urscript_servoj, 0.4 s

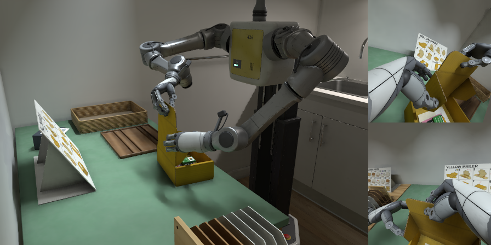R joints 74 33 -86 114 15 -59 137, 599 149 1069, 8 67 -74, 100 -5 6, 0, tips 17 43 133, 26 56 134, 6 54 134, -11 53 130. L joints 66 73 -112 102 54 34 87, 595 232 979, -17 -89 -43, -97 22 -6, 60, tips 12 -11 134, 25 -86 136, 6 -87 135, -11 -87 131. Torso joints 801. Base. Camera 1070 1127 1396, -46 -83 -33, -88 48 0
servoj([1.2841, 0.5692, -1.5083, 1.9973, 0.2691, -1.0354, 2.3873]) # right
rq_move(255) # right
set_thumb([0.017, 0.043, 0.133]) # right
set_index([0.026, 0.056, 0.134]) # right
set_middle([0.006, 0.054, 0.134]) # right
set_ring([-0.011, 0.053, 0.130]) # right
servoj([1.1518, 1.2690, -1.9467, 1.7809, 0.9363, 0.5869, 1.5215]) # left
rq_move(108) # left
set_thumb([0.012, -0.011, 0.134]) # left
set_index([0.025, -0.086, 0.136]) # left
set_middle([0.006, -0.087, 0.135]) # left
set_ring([-0.011, -0.087, 0.131]) # left
set_torso([0.801])
set_base([0.000, 0.000, 0.0000])

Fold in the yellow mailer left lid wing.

servoj([1.2808, 0.5642, -1.5142, 1.9891, 0.2723, -1.0331, 2.3848]) # right
set_thumb([0.015, 0.078, 0.115]) # right
set_index([0.021, 0.040, 0.126]) # right
set_middle([0.005, 0.040, 0.126]) # right
set_ring([-0.011, 0.047, 0.128]) # right
servoj([1.1948, 1.2551, -2.0431, 1.6212, 0.8123, 0.7427, 1.6776]) # left
rq_move(111) # left
set_middle([0.007, -0.087, 0.136]) # left
set_base([0.000, 0.000, 0.0001])
